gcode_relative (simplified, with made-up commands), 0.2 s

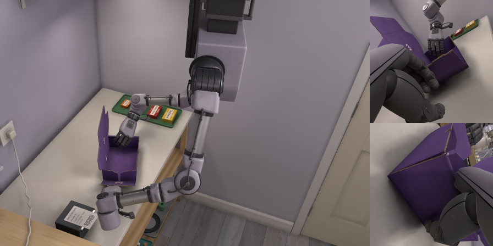R 407 -97 19, 48 16 -86, -11 99 12, 3, tips 11 40 121, 21 58 124, 5 59 124, -12 61 120, -31 63 109. L 357 290 70, 5 -49 -87, -16 86 -49, 26, tips 15 -26 124, 22 -66 125, 5 -67 125, -13 -67 122, -32 -67 110. Base. Camera 112 1337 1380, -1 -77 -64, -100 -5 7

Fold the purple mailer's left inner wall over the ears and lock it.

T1 G91 G1 X0.0 Y0.0 Z0.0 A0.0 B0.0 C0.0 S0.6
T2 G91 G1 X-0.1 Y-1.7 Z-6.9 A0.8 B-1.0 C-1.6 S20.4
T2 M100 (thumb) 0.0 -6.8 -1.0
T2 M100 (index) -0.3 3.3 -1.0
T2 M100 (middle) 0.0 1.6 0.0
